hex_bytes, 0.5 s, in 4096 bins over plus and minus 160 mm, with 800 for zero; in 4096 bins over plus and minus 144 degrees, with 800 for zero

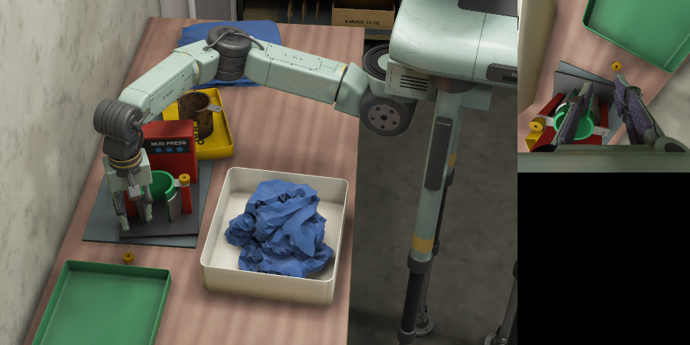R -275 1242 1216, 1 100 0, -95 1 -30, 36. Base. Camera 1354, -1 68 73, 100 2 0

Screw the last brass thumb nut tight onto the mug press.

8969409D17FD7FF515B33800800800
